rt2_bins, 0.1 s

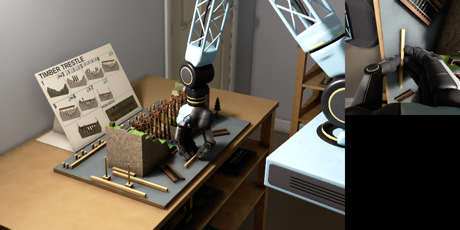R 544 -7 39, 0 0 -100, 99 13 0, 3, tips 0 -15 176, 30 11 178, 0 11 179, -30 12 178. Base. Camera -278 1166 834, 56 -72 -42, -79 -61 -1

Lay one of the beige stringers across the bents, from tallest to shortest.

0 128 128 132 128 128 128 255 128 128 128 128 128 128 128 128 128 128 128 128 128 128 128
